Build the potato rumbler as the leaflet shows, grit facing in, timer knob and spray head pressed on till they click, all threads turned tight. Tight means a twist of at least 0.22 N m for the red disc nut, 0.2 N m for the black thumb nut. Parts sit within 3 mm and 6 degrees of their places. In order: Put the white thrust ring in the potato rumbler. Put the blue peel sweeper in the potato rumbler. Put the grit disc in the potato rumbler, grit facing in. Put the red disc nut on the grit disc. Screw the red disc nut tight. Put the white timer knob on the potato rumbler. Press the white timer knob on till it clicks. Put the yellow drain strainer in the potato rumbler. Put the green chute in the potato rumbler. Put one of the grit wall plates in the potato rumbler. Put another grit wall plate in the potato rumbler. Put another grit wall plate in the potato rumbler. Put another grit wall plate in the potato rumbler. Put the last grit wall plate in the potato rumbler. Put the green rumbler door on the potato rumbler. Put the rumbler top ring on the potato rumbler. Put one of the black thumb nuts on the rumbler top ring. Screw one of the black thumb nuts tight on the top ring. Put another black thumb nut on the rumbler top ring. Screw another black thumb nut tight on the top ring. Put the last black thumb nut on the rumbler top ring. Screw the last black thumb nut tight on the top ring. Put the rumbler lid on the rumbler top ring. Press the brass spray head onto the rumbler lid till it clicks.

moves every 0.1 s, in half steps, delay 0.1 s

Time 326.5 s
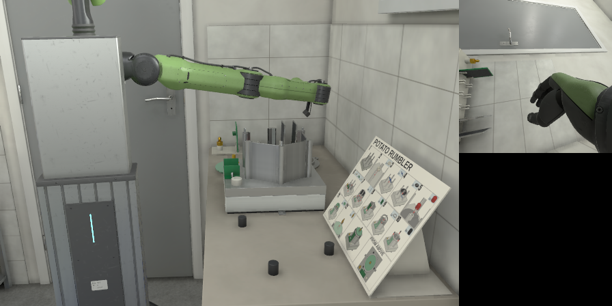C517 R562571689515541590422449536022t515528625i524565625m506565625r490540566e512548611

B559502534
B552502530
B541501524
B529501516
R504498490 B516500508
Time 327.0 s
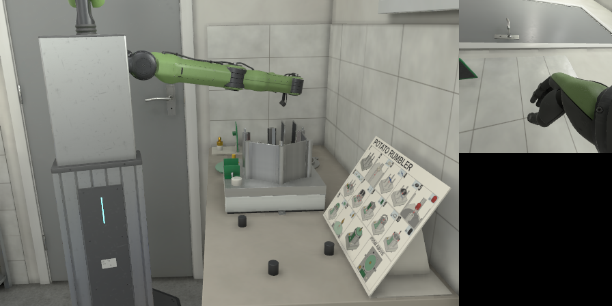C517 R543571731506541591418450528022t515528625i524565625m506565625r490540566e501548647

hold
R502498492
hold
hold
hold
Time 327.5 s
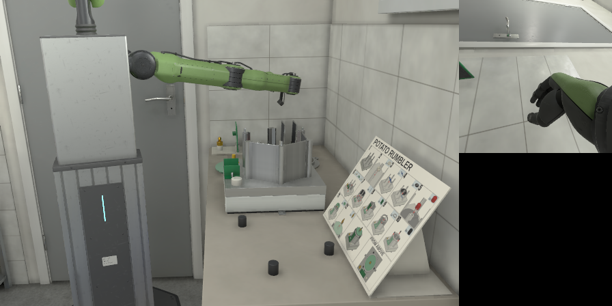C517 R542571731506541591418449528022t515528625i524565625m506565625r490540566e501548649

hold
hold
hold
hold
hold
